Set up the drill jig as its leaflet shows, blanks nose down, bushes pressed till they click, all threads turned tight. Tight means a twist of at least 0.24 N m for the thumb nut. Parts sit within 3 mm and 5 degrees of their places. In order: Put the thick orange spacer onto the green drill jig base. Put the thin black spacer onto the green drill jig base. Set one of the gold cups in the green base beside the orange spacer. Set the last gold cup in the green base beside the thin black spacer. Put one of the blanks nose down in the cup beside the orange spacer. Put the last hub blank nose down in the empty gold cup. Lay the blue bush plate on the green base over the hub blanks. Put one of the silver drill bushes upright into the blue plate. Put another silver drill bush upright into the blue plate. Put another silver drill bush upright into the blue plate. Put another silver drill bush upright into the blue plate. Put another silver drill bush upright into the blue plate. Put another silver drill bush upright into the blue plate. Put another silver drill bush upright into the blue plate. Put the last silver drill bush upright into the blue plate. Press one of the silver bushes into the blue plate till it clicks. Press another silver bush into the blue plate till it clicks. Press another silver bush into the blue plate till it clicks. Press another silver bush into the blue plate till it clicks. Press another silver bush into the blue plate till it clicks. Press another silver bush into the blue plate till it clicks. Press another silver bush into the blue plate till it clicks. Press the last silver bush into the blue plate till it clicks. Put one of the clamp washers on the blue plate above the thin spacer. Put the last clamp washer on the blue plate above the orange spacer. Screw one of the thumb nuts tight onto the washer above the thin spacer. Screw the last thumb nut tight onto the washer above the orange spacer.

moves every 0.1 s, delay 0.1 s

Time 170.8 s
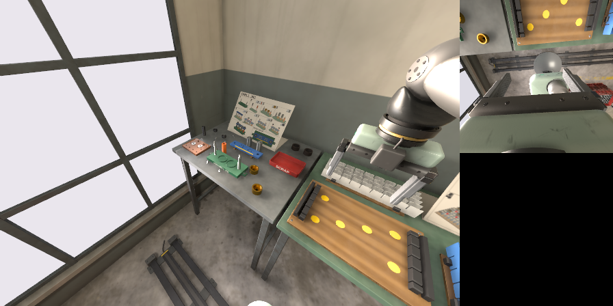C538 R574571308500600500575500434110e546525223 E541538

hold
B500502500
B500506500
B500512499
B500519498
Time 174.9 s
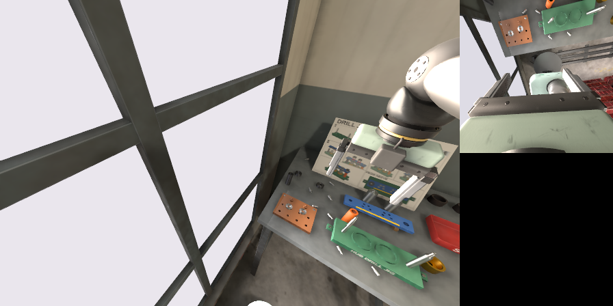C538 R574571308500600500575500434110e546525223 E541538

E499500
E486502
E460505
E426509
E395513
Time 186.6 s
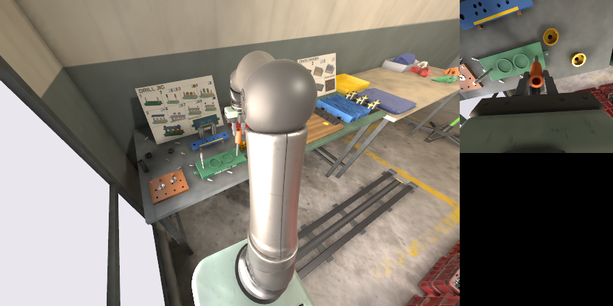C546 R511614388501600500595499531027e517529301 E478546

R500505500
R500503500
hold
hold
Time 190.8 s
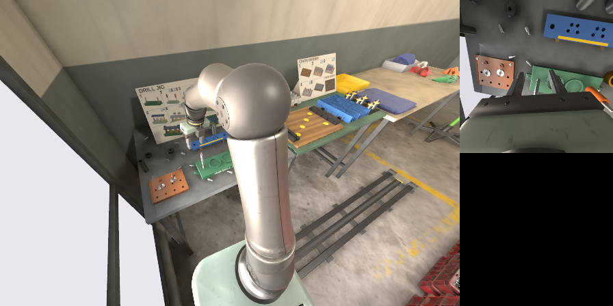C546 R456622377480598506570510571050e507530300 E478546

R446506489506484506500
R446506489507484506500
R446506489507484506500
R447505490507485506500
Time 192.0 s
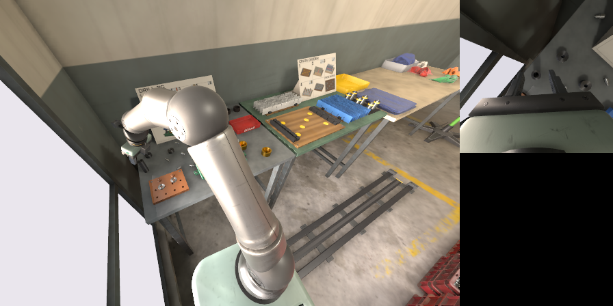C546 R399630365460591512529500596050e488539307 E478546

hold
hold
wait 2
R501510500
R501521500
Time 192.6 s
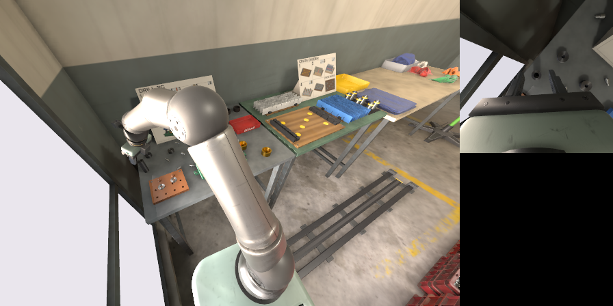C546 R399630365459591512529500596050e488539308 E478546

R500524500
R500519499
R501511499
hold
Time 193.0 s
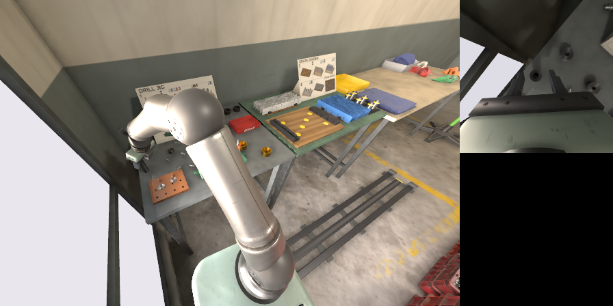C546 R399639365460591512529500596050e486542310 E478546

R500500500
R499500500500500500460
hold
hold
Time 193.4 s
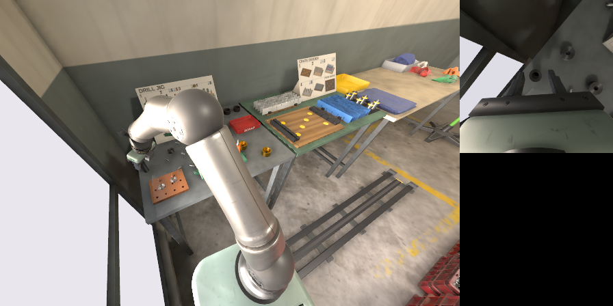C546 R399639365459591512529500596023e486542310 E478546

hold
hold
hold
R506488500
R514477500
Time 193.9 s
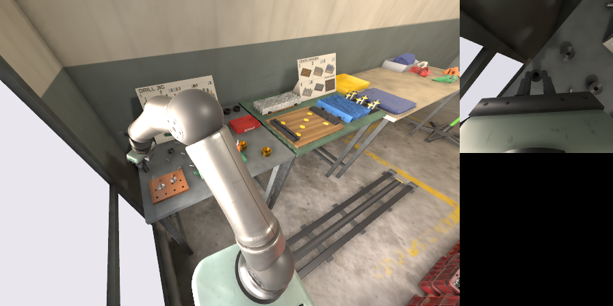C546 R400639365460591512529500596022e487541309 E478546

R529472500e522482484
R542475501500501500500
R549475501500502500500
R550476501500502500500
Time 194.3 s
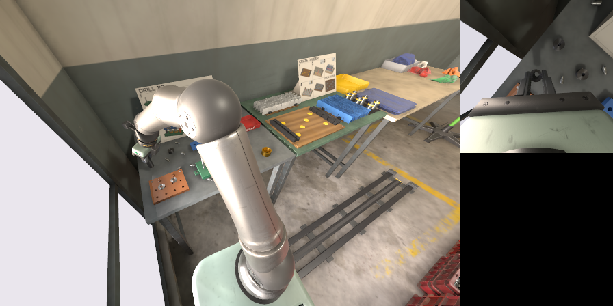C546 R414628365459590513530500595022e499532302 E478546

R548477500500502499500
R548477500500502499500
R549477501500502500500
R549476501500502500500
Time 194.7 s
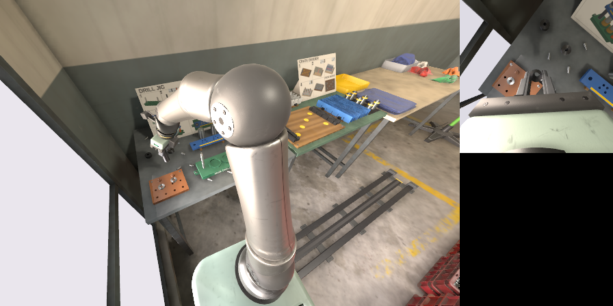C546 R435618365460591514533500594022e512526291 E478546

R549476501500502500500
R549477501500502500500
R549479501499502499500
R546483500499502499500
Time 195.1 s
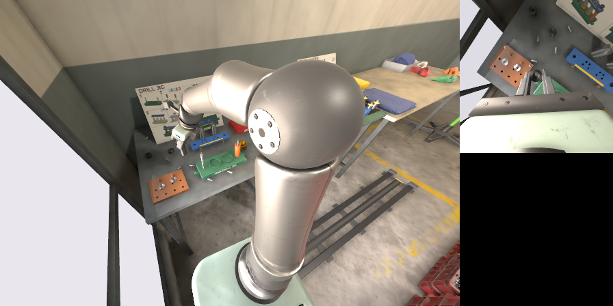C546 R457607366460590516536500593022e521523280 E478546

R534496501500501500500
R521507501
R509509501
hold
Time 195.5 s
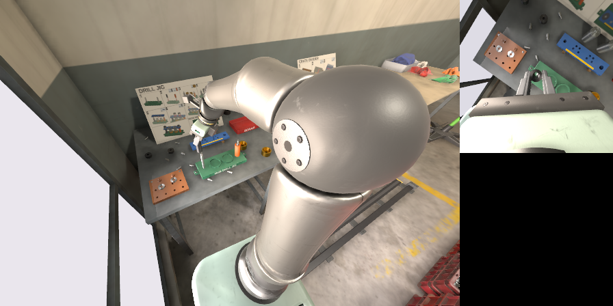C546 R470607366460590516538500593022e524523277 E478546

hold
hold
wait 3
R500502500
R500506500
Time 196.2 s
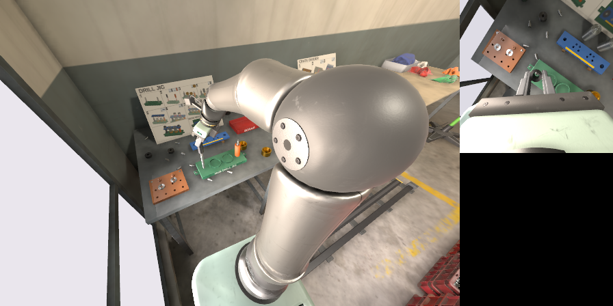C546 R470607366461591516538500593022e523523277 E478546

R500509500
R500510500
R500508500
R500507500
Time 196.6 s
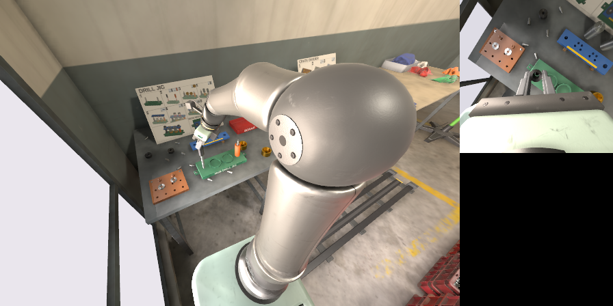C546 R470612366461591516538500593022e523523279 E478546

R500506499
R500506500
hold
hold
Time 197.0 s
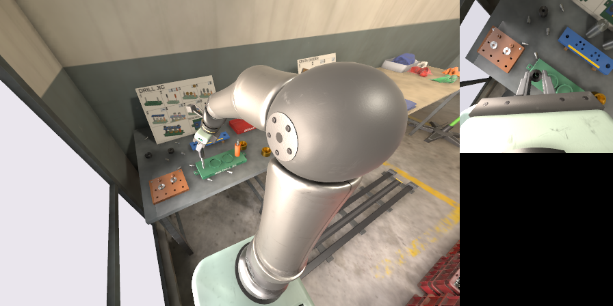C546 R470614366461591516537500593022e522523280 E478546

hold
R500509500
R501518500
R500523500
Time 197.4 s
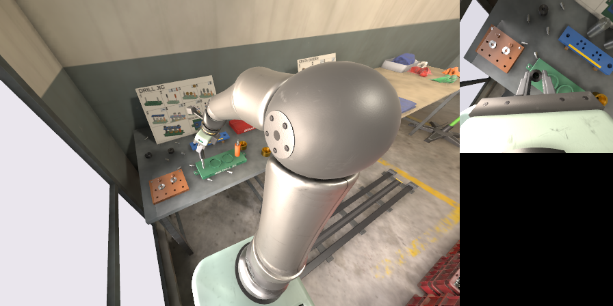C546 R470618366461591516537500593022e522524281 E478546

R500524499
R500525499
R501524500
R501521500
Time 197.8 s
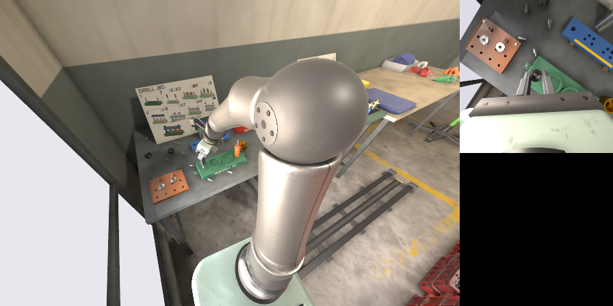C546 R470629366461590516538500593022e520525287 E478546

R500517500
R500510499
R500505499
hold
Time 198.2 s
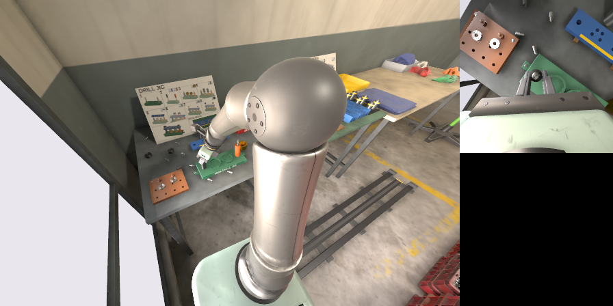C546 R470635366461590516538500593022e519525290 E478546

hold
R500500500500500500518
hold
hold
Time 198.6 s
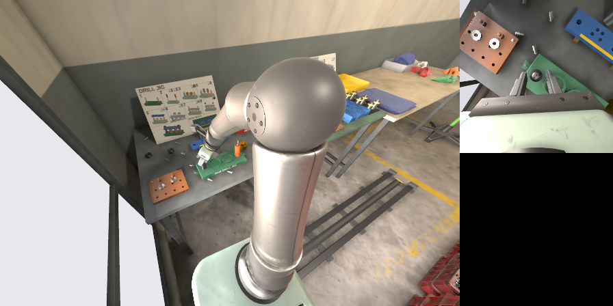C546 R470635366461590516538500593040e519525290 E478546

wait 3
R500487500
R501473500
R503465501
R507465506
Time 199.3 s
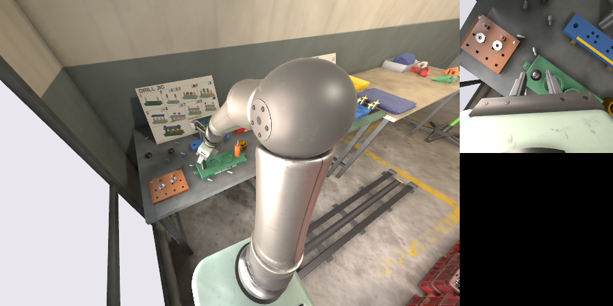C546 R470627366460590516538500593040e521524285 E478546

R519473517500498498500
R531482527500495495500
R537488532500492493500
R538489532501490491534
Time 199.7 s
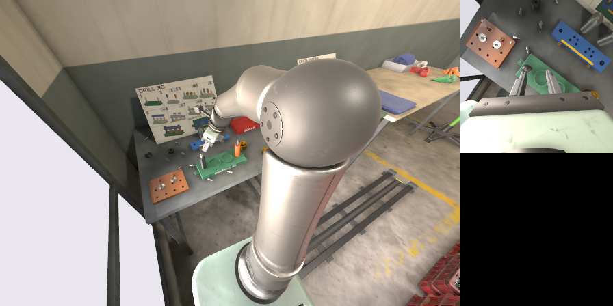C546 R480616375464592514533498595040e522525287 E478546

R538489532501488490500
R539490533500487490500
R539493533500487490500
R538499533499487489500
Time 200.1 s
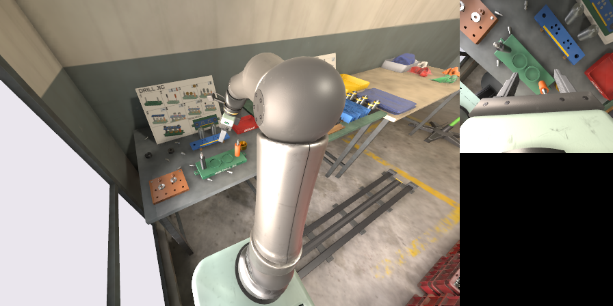C546 R497611389476597509514494599074e521528300 E478546

R537510531499487489500
R534521529499487490500
R528532523498488491500
R520541518498488491500
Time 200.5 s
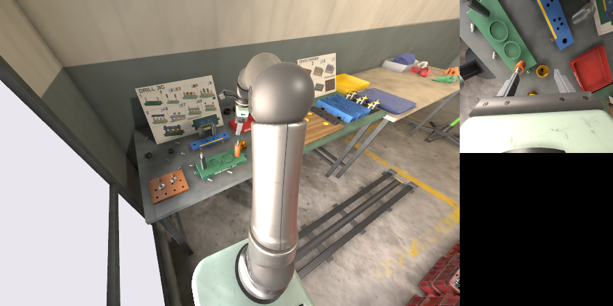C546 R513617402490599504493495600074e521534315 E478546

R513546512498489493500
R508546506499492495500
R504537502500496496500
R500526500500498498500
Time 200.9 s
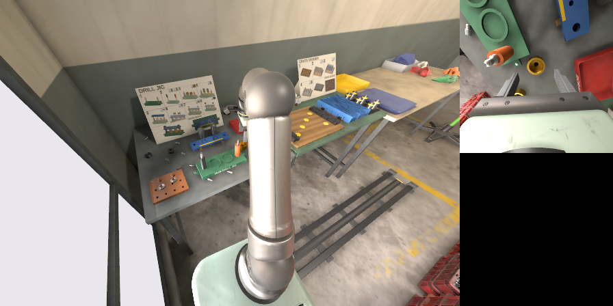C546 R518638407500600500478500598074e520541325 E478546

R500513500
hold
hold
R499500500
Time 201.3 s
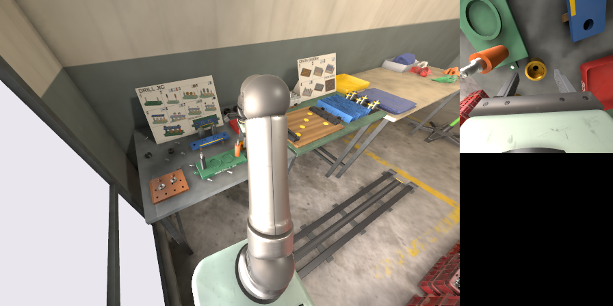C546 R519642407500600500477500597074e519542326 E478546

hold
hold
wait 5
R500508500
R500515499
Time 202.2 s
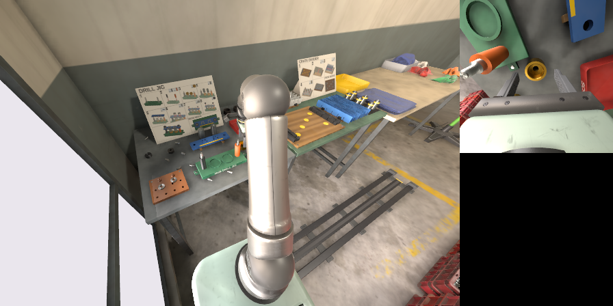C546 R518643407500600500477500597074e519542327 E478546

R500516499e496504505
R500513499
R500509500
R501505500
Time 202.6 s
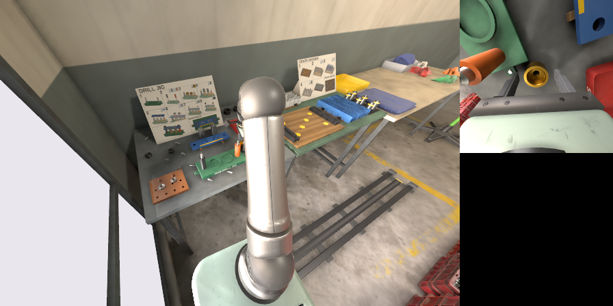C546 R518649406500600500477500597074e518544329 E478546

hold
hold
R500500500500500500462
hold
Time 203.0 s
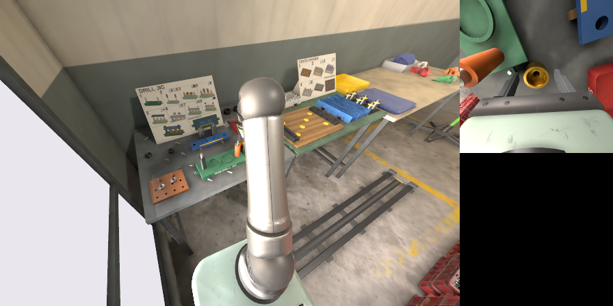C546 R518649406500600500477500597059e518544329 E478546

hold
hold
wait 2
R500486500
R500471500
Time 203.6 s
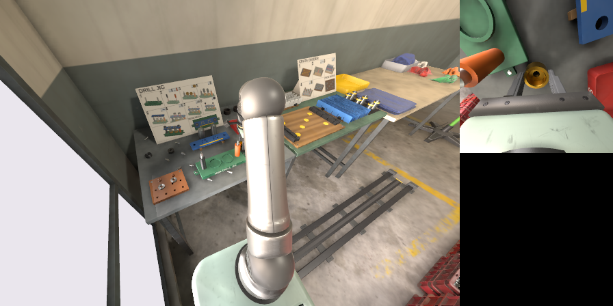C546 R518647406500600500477500597048e518543328 E478546

R499458498
R497452496
R493449492500499500500
R489452488500498500500
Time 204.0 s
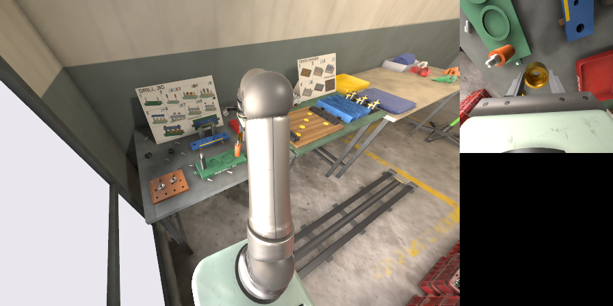C546 R517627405500600500477500597048e519537320 E478546

R483459480500497500500
R478468472
R473483465500498500500
R470499463499497500500
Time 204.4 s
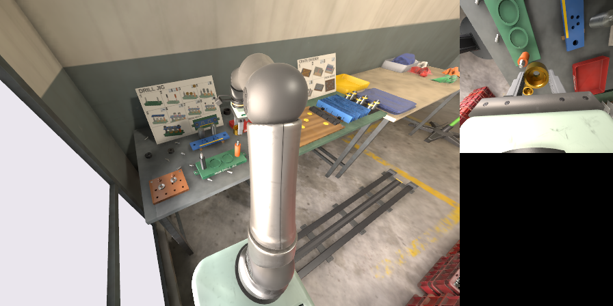C546 R508614393500600501474499596048e519530306 E478546

R474519468
R480534476500498500500
R487543484500498500500
R493544490
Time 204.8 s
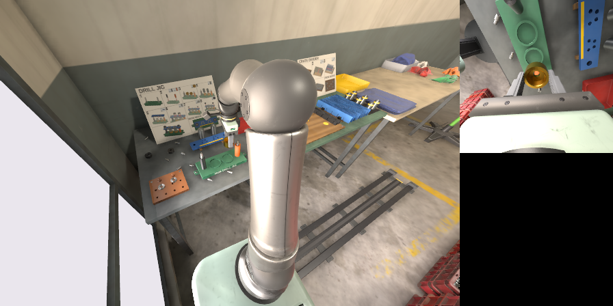C546 R499627382500600500470500595048e517529302 E478546

R498537496
R499526499
R500513500500499500500
hold
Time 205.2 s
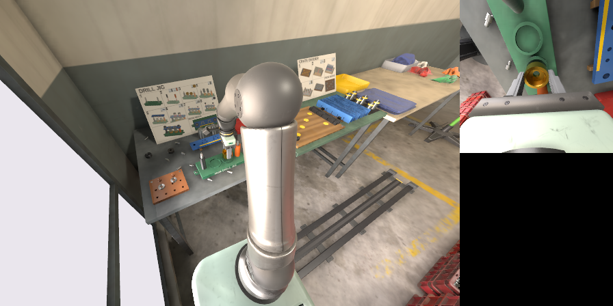C546 R498640381500600500469500595048e515531307 E478546

hold
R500499500
hold
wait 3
R500504500
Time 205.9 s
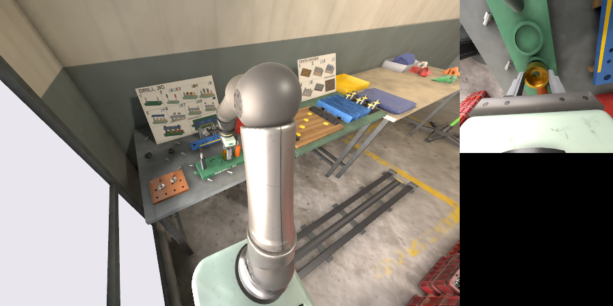C546 R498639381500600500469500595048e515531307 E478546

R500509500
R501509500
R501506500
R500503500
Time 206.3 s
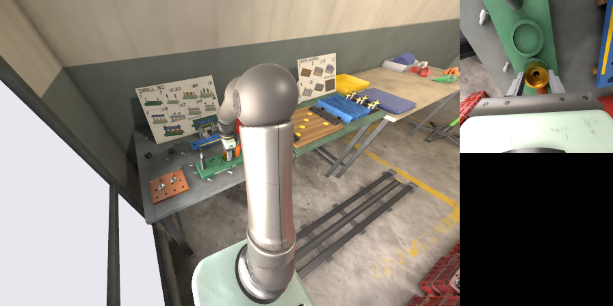C546 R498643381500600500469500595048e515532309 E478546

hold
hold
hold
R500501500
R500503500
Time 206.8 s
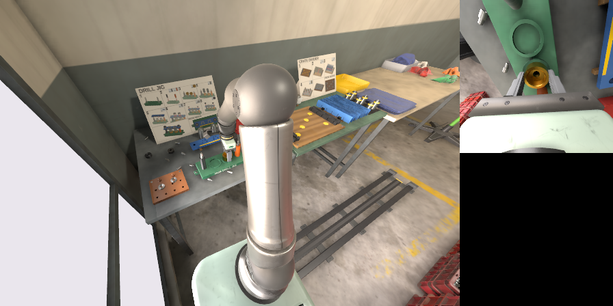C546 R498644381500600500469500595048e515532309 E478546

hold
hold
R500501500500500500512
hold
